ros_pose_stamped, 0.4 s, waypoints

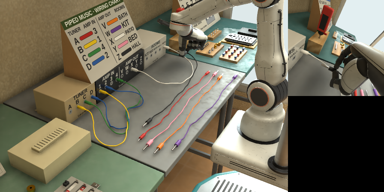R 520 -285 66, 16 -18 -97, -13 -98 16, 0, tips 24 51 155, 28 78 157, 9 64 89, -14 61 80, -31 59 72. Base. Camera -146 1181 800, 45 -73 -52, -85 -53 0
pose: {position: {x: 0.5199, y: -0.2848, z: 0.0657}, orientation: {x: 0.991, y: -0.057, z: 0.085, w: 0.085}}
gripper: {position: 0.0000}
thumb: {thumb_x: 0.0240, thumb_y: 0.0512, thumb_z: 0.1546}
index: {index_x: 0.0276, index_y: 0.0783, index_z: 0.1572}
middle: {middle_x: 0.0089, middle_y: 0.0641, middle_z: 0.0891}
ring: {ring_x: -0.0142, ring_y: 0.0609, ring_z: 0.0796}
little: {little_x: -0.0310, little_y: 0.0591, little_z: 0.0722}
base: {forward: 0.0000, left: 0.0000, turn_left: 0.000}

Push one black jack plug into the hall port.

pose: {position: {x: 0.5377, y: -0.2876, z: 0.0621}, orientation: {x: 0.992, y: 0.006, z: 0.094, w: 0.079}}
gripper: {position: 0.0002}
thumb: {thumb_x: 0.0261, thumb_y: 0.0637, thumb_z: 0.1489}
index: {index_x: 0.0289, index_y: 0.0657, index_z: 0.1498}
middle: {middle_x: 0.0089, middle_y: 0.0634, middle_z: 0.0898}
ring: {ring_x: -0.0144, ring_y: 0.0610, ring_z: 0.0794}
little: {little_x: -0.0304, little_y: 0.0589, little_z: 0.0727}
base: {forward: -0.0001, left: 0.0000, turn_left: 0.000}
